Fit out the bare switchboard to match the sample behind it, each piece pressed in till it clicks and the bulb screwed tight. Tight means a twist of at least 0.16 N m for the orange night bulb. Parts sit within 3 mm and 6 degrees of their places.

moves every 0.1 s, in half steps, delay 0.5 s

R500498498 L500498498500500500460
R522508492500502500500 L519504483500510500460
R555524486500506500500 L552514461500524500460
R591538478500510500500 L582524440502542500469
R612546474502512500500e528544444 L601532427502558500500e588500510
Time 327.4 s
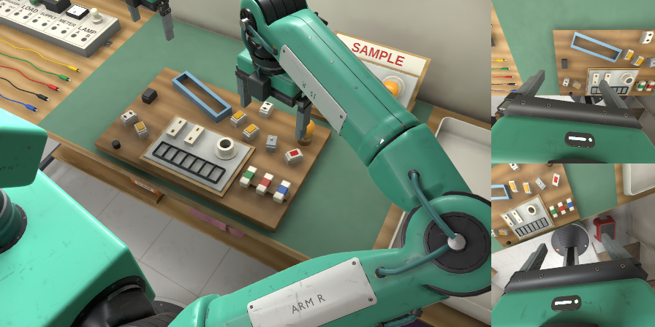C554 R503650381501600500577499437110e547609300 L433674478499600499577500436110e343631457

R619550471502514500500e525544439 L606534421500570500500e598500508
R617550472500516500500e520544447 L606532421500574500500e605506505
R616550474500518500500e516544454 L605532423500580500500e610512499
R614550474500518498500e513542460 L605534423500584500500e609516495
R608552475500516498500e512538466 L606534421500586498500e614518488
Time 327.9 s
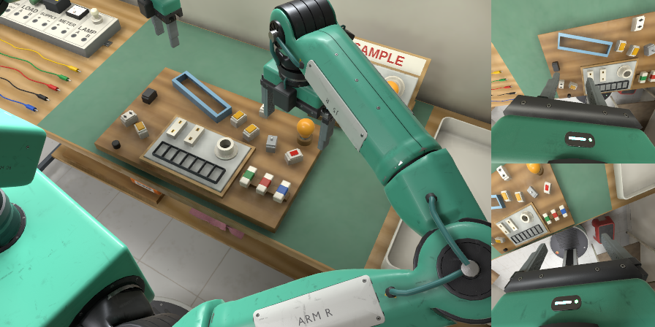C554 R519657378500600500573500432110e552616291 L448679467499600500556500417054e356631459

R593550478500512500500e509532475 L603534423500586498500e613522482
R579548482500510500500 L603534423500586500500e612524474
R566546485500508498500 L603536425500584500500e618526464
R549542488500506498500 L603538425500580498500e615528458
R530538493500504498500 L601540427500576498500e606530452
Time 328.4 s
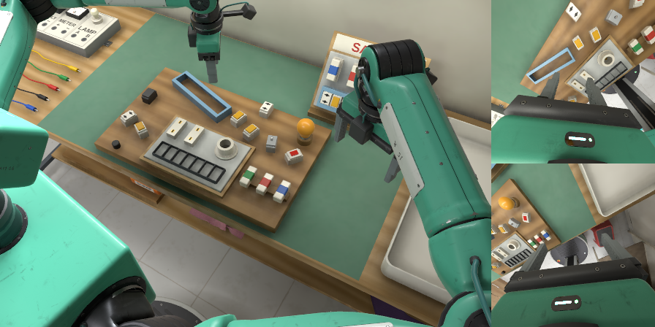C554 R550670371500600500562500422110e557627278 L476688447499600500486500401054e384633458

R513526496500502498500 L592542431500566498500
R502510498 L580544441500552498500
L558544458500538498500
L537544474500526498500
L516532489500514498500
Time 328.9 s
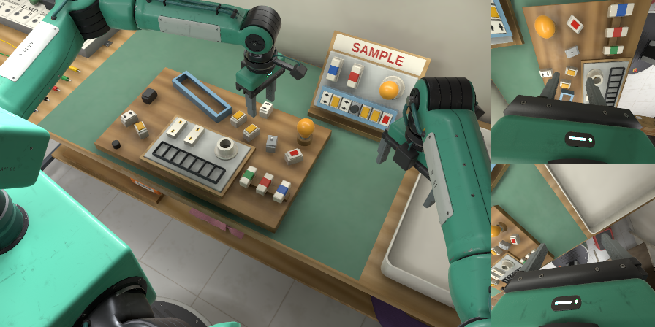C554 R566683368499600500557500418110e558633274 L504698427499600500422499437054e413639448

L505514497
L498500500
hold
hold
hold
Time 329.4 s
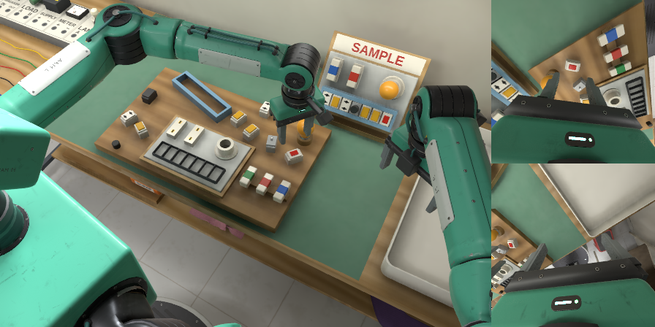C554 R567685368500600500557500418110e558634274 L518710416499600500406499465054e428648439

hold
R496496499 L496496501
hold
hold
L496498499
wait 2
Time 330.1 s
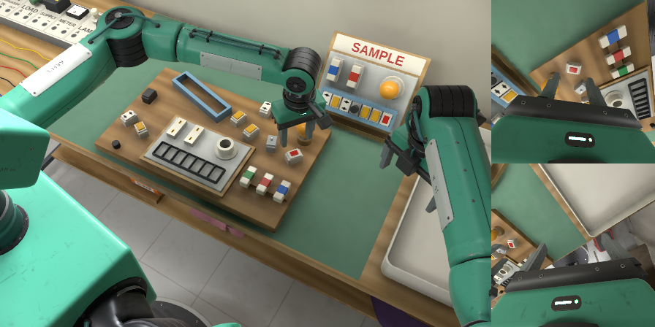C554 R567684368500600500557500418110e558634274 L518710416500600500406500465054e428648439

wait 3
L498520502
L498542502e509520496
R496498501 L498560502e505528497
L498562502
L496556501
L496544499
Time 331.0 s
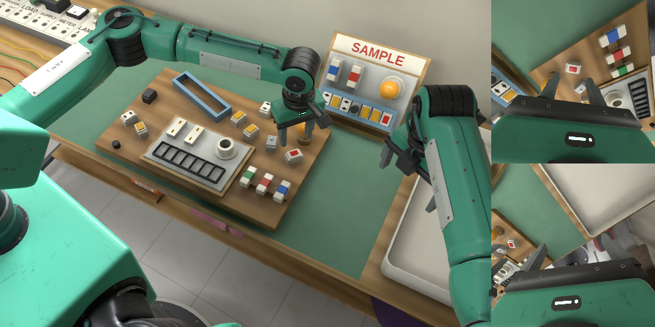C554 R567684368500600500557500418110e558634274 L518711417500600500406500465054e428649439

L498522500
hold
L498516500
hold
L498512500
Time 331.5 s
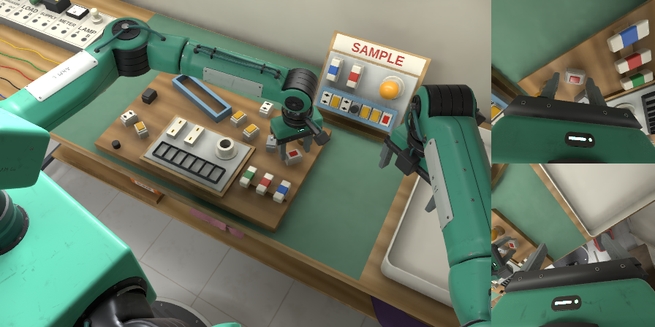C554 R567684368500600500557500418110e558634274 L518725417500600500406500465054e428655439

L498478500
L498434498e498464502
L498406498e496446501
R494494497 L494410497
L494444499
